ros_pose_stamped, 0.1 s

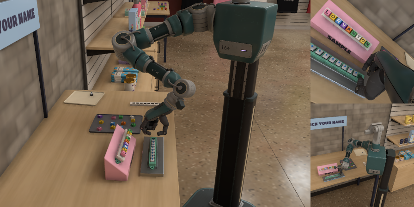R 413 -157 49, 5 0 -100, 54 -84 3, 11, tips 18 29 107, 17 65 108, 6 44 74, -10 40 66, -21 39 60. Base. Camera 1329 455 678, -76 -51 -41, -56 83 2
pose: {position: {x: 0.4131, y: -0.1566, z: 0.0486}, orientation: {x: 0.959, y: 0.283, z: 0.022, w: 0.007}}
gripper: {position: 0.0107}
thumb: {thumb_x: 0.0176, thumb_y: 0.0286, thumb_z: 0.1068}
index: {index_x: 0.0174, index_y: 0.0651, index_z: 0.1081}
middle: {middle_x: 0.0065, middle_y: 0.0435, middle_z: 0.0740}
ring: {ring_x: -0.0102, ring_y: 0.0399, ring_z: 0.0663}
little: {little_x: -0.0213, little_y: 0.0388, little_z: 0.0599}
base: {forward: 0.0000, left: 0.0000, turn_left: 0.000}

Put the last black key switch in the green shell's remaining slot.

pose: {position: {x: 0.3700, y: -0.1897, z: 0.0556}, orientation: {x: 0.967, y: 0.254, z: 0.022, w: 0.006}}
gripper: {position: 0.0111}
thumb: {thumb_x: 0.0169, thumb_y: 0.0290, thumb_z: 0.1068}
index: {index_x: 0.0173, index_y: 0.0650, index_z: 0.1080}
middle: {middle_x: 0.0064, middle_y: 0.0440, middle_z: 0.0733}
ring: {ring_x: -0.0103, ring_y: 0.0403, ring_z: 0.0661}
little: {little_x: -0.0213, little_y: 0.0391, little_z: 0.0596}
